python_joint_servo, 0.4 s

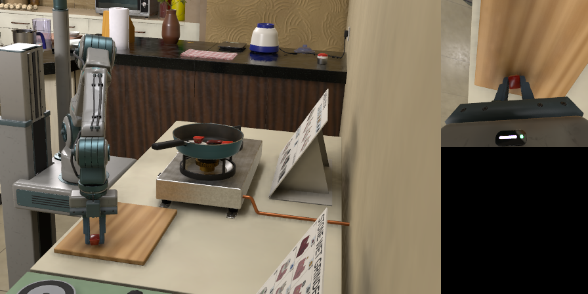R joints 52 35 -15 93 10 54 -2, 316 -483 32, 0 0 -100, 93 37 0, 23. Torso joints 389. Base. Camera 862 -1668 719, -19 93 -32, 98 22 4
arm.servo_j([0.901, 0.602, -0.258, 1.621, 0.180, 0.940, -0.033])
arm.gripper.move(0.023)
torso.move(0.389)
base.move(0.000, 0.000, 0.000)

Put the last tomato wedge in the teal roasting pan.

arm.servo_j([0.823, 0.411, -0.284, 1.732, 0.132, 1.014, 0.035])
arm.gripper.move(0.015)
